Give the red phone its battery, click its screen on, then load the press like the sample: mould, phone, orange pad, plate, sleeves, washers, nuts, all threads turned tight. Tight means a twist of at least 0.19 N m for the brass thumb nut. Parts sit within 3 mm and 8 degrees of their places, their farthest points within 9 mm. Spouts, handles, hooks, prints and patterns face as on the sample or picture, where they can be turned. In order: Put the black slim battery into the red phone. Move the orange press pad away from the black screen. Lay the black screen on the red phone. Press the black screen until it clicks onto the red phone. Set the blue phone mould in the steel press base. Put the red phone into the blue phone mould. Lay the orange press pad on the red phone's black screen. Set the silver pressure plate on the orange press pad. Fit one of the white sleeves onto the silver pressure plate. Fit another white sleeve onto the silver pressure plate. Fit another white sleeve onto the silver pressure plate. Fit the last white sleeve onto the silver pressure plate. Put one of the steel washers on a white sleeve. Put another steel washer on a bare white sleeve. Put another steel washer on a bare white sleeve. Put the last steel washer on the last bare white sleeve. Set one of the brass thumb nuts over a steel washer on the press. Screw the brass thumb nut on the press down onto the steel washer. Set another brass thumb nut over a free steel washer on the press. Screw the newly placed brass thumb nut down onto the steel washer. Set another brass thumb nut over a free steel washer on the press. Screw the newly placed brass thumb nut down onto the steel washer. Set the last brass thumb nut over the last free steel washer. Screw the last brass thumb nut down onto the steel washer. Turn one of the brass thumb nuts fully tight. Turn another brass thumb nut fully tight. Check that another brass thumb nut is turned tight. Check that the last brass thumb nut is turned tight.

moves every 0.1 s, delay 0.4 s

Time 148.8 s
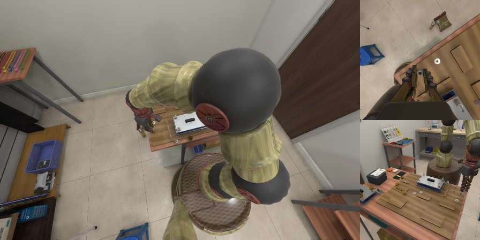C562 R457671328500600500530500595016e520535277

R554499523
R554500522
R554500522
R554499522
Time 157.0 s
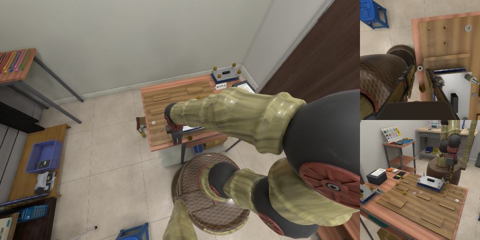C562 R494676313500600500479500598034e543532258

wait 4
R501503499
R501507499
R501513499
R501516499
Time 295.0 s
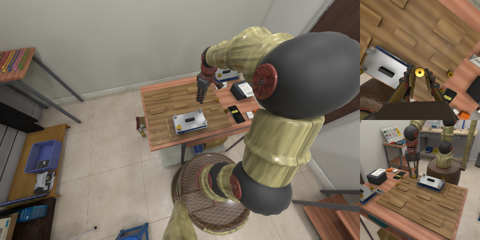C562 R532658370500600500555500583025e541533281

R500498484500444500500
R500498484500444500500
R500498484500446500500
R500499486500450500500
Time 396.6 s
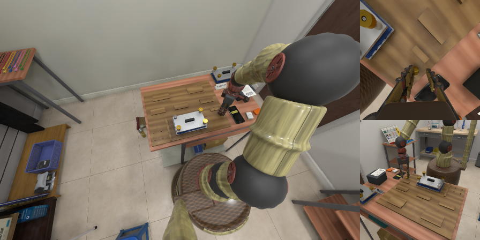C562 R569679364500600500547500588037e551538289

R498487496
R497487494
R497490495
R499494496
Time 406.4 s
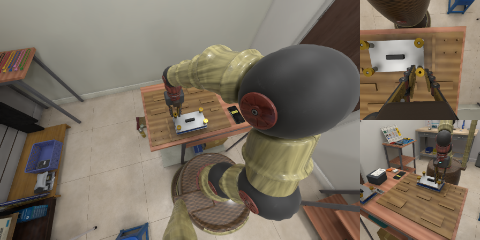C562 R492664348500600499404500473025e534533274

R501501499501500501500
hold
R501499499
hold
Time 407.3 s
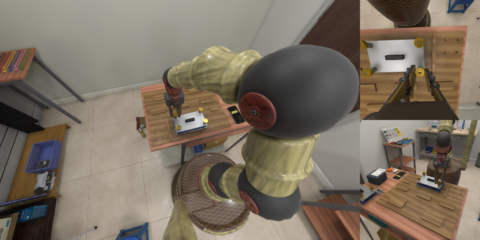C562 R492665348500600500404500473025e534533275

R501499499500558500500
R501499499500558500500
R501499499500558500500
R501499499500558500500
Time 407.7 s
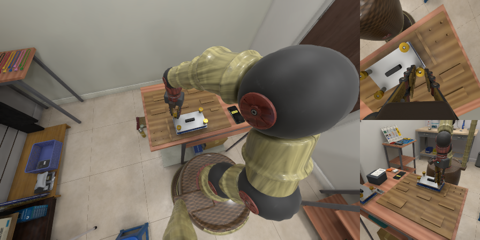C562 R492665348500600500403500524025e534533275

R501499499500558500500
R501499499500559500500
R501499499500559500500
R501499499500558500500
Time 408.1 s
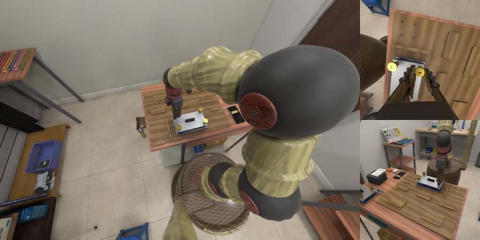C562 R492665348500600500462500593025e534533275

R501499499500558500500
R501498499500558500500
R501498499500558500500
R501498499500558500500
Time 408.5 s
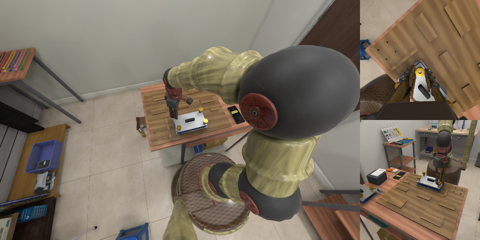C562 R492665348500600500544500590025e534533274

R501498499500558500500
R501498499500558500500
R501498499500558500500
R501498499500558500500
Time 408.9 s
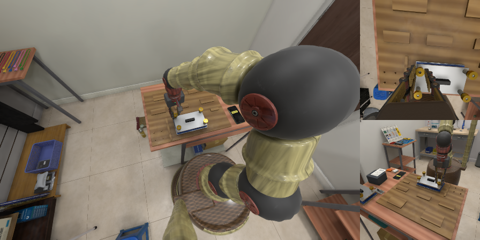C562 R492665348500600500596500528025e534533274

R501498499500558500500
R501498499500558500500
R501498499500559500500
R501498499500559500500
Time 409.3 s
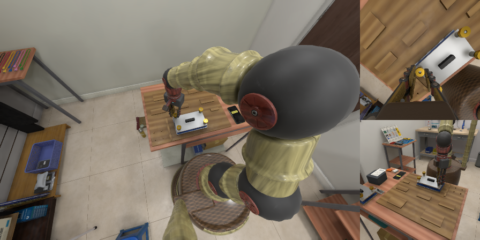C562 R492665347500600500586500448025e534533274

R501498499500558500500
R501498499500558500500
R501498499500558500500
R501498499500554500510
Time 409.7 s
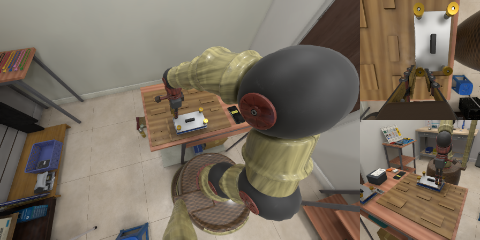C562 R492665347500600500518500402025e534533274

R501498499500535500508
R501498499500514500500
hold
hold
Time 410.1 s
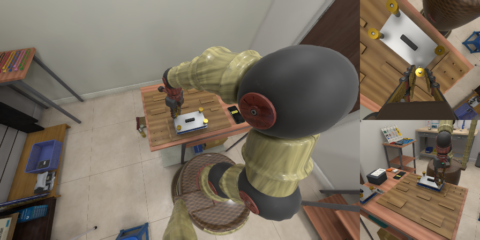C562 R492665348500600500440500420025e534533275

hold
hold
hold
R501499499500477500500
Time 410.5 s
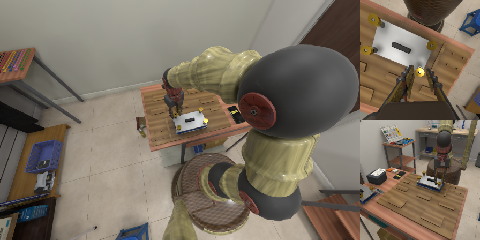C562 R492665348500600500424500435035e534533275

R501499499500454500500
R501499499500443501500
R501498499500442501500
R502498499500442500500
R501498500500442500500
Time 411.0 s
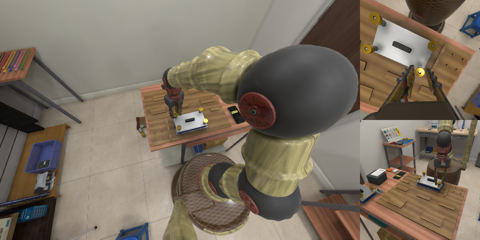C562 R492665348500600500432500426033e534533275

R501499500500442500500
R501499500500442500500
R501498499500441500500
R501498499500441501500
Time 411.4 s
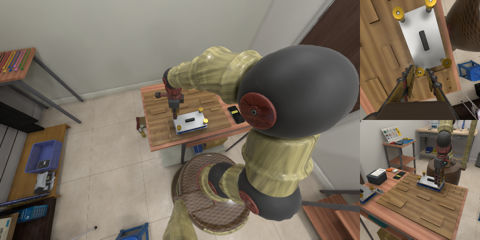C562 R492665348500600500508500400033e534533275

R501498499500442501500
R502499499500442500500
R501499499500442500500
R501499499500442500500
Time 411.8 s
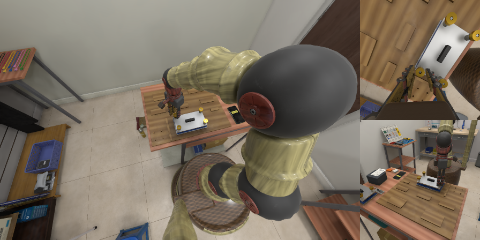C562 R492665348500600500580500439033e534533275

R501498500500442500500
R501498499500442500500
R501498499500442500500
R501499499500442500500
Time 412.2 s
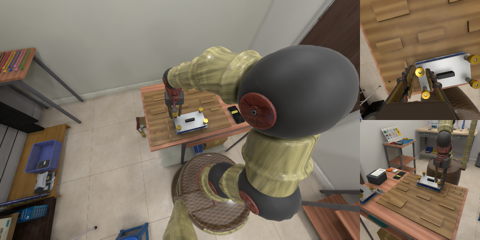C562 R492665348500600500598500519033e534533275

R501499500500442500500
R501498500500442500500
R501498499500442501500
R501498499500442501500
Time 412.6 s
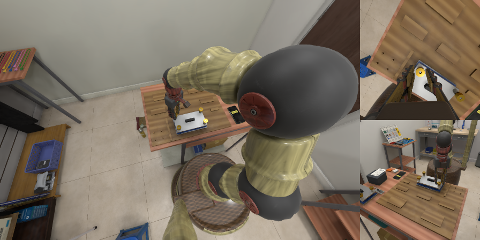C562 R492665348500600500561500579033e534533275

R502499499500442500500
R502499500500442500500
R501499499500442500500
R501498499500442501500
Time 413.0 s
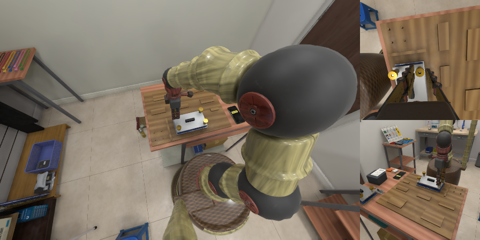C562 R492665348500600500472500596033e534533275

R501498499500442501500
R501498499500445500500
R501498499501465500500
R501498499500486500500
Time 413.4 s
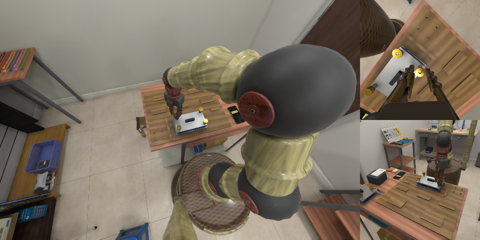C562 R492665348500600499410501544033e534533275

hold
R501499500500500500484
hold
hold
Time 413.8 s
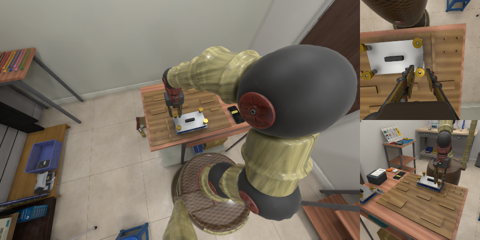C562 R492665348500600500403500474033e534533275

hold
hold
hold
hold
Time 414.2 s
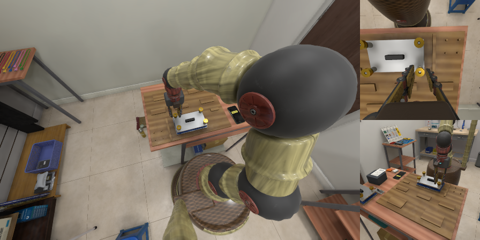C562 R492665348500600500404500472033e534533275

hold
hold
hold
hold
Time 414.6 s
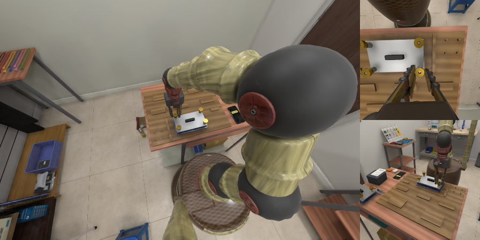C562 R492665348500600500404500472026e534533275

hold
hold
hold
R502498499500504500490
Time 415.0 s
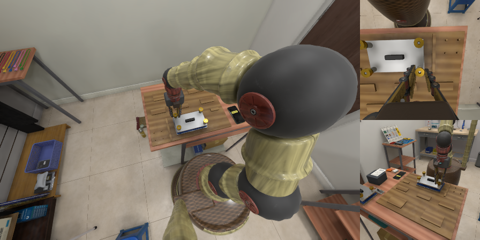C562 R492665348500600500404500472025e534533275

R502498499500523500500
R502498499500545500500
R502498499500556500500
R502498499500558500500
R502498499500559500500
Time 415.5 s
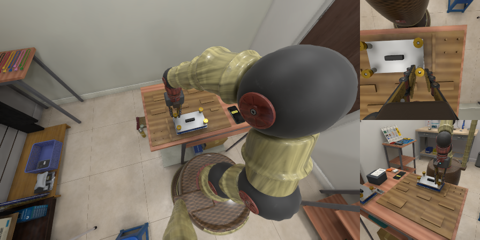C562 R492665348500600500403500477025e534533275

R502498498500559500500
R502498498500559500500
R501498498500559500500
R501498498500559500500
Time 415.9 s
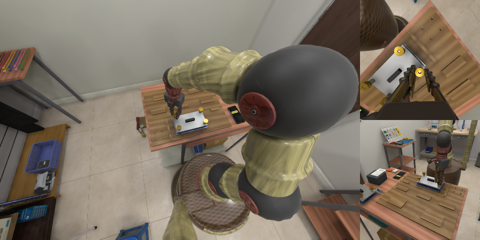C562 R492665348500600500415500552025e534533275

R501498498500558500500
R501498498500558500500
R501498498500559500500
R501498498500559500500
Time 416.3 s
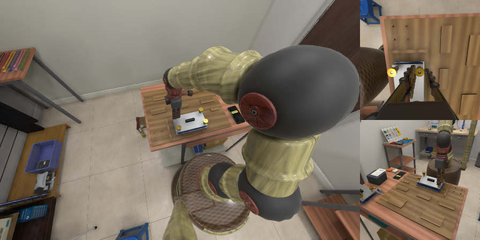C562 R492665348500600500482500598025e534533274

R501498498500559500500
R501498498500559500500
R500498499500559500500
R500498499500558500500
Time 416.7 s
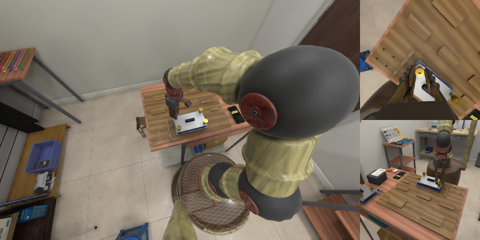C562 R492665347500600500561500579025e534533274

R500498499500558500500
R500498499499559500500
R500498499499559500500
R500498499500559500500
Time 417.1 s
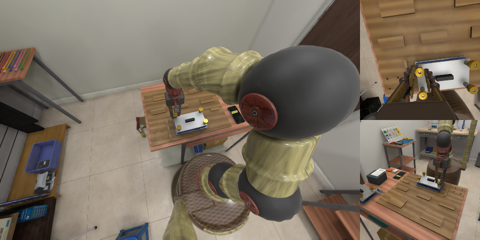C562 R492665348500600500600500508025e534533274

R501498499500559500500
R501498499500559500500
R501497500500558500500
R501497500500558500500
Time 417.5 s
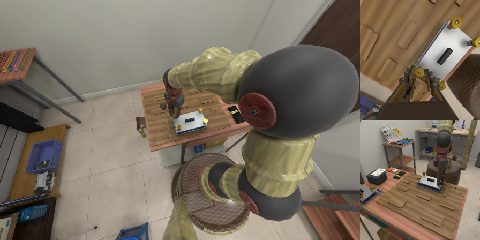C562 R492665347500600500573500432025e534533275

R501497500500558500500
R501497500500558500500
R501497499500554500510
R501497499500535500509
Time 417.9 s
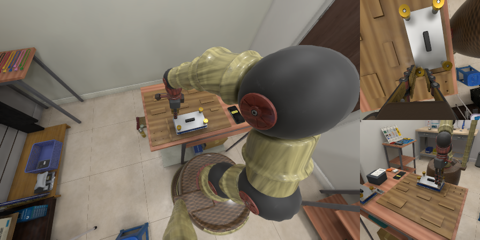C562 R492665347500600500498500400025e534533275

R502498499500514500500
hold
hold
hold
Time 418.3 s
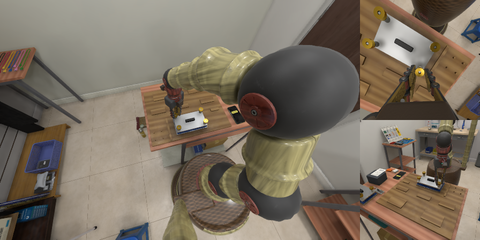C562 R492665347500600500428500431025e534533274

hold
hold
R501498499500477500500
R501498499500454500500
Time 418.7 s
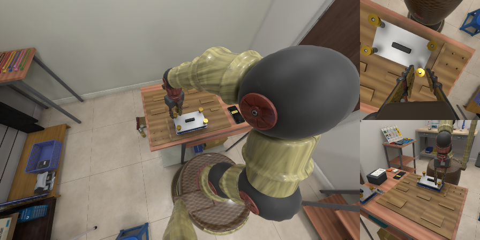C562 R492665348500600500424500435034e534533275

R501498500500443500500
R501499500500442500500
R501499499500441500500
R501498499500442500500
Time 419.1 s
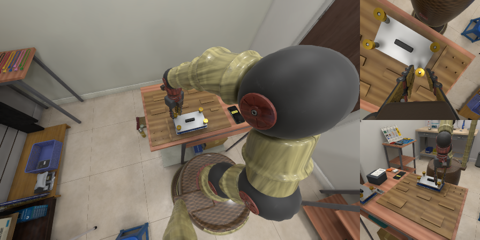C562 R492665347500600500440500420034e534533275

R501498499500442500500
R501498499499442500500
R501499499499442500500
R501499500500442501500
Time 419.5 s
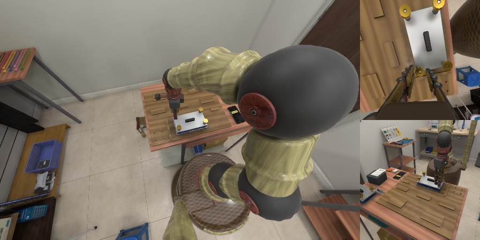C562 R492665347500600500519500402034e534533275

R502498500500442501500
R502498499500442500500
R501498499500442500500
R501499499500442500500
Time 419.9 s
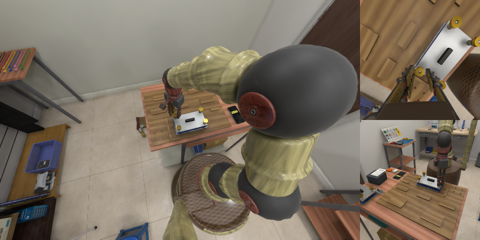C562 R492665347500600500585500448034e534533275

R501499500500442500500
R501499499500441500500
R501498499500441500500
R501498499500442500500
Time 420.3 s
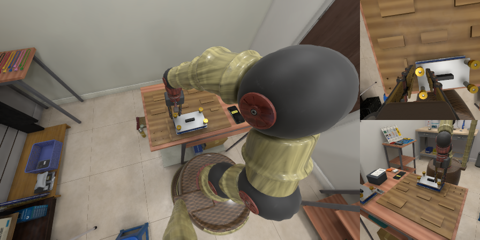C562 R492665347500600500596500528034e534533275

R501498500500442501500
R501499500500442501500
R501498499500442500500
R501498499501442500500
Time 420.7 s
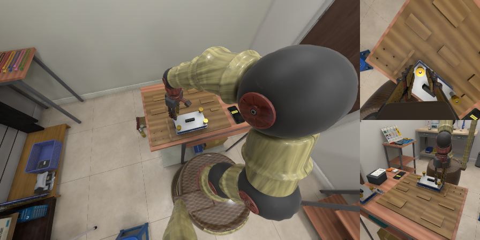C562 R492665347500600500543500590034e534533275

R501498499500442500500
R502499499500442500500
R501499500500442500500
R501499499500442501500
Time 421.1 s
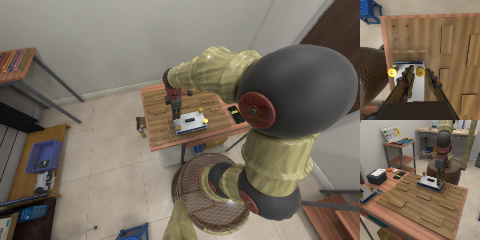C562 R492665347500600500462500592034e534533275

R501498499500442501500
R501498499500446500500
R501498499500465500500
R501499499500486500500
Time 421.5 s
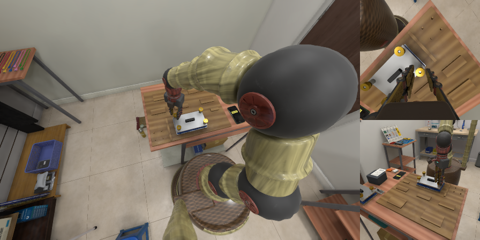C562 R492665348500600500410500544034e534533275

hold
R501498499500500500484
R501498499
R501499500
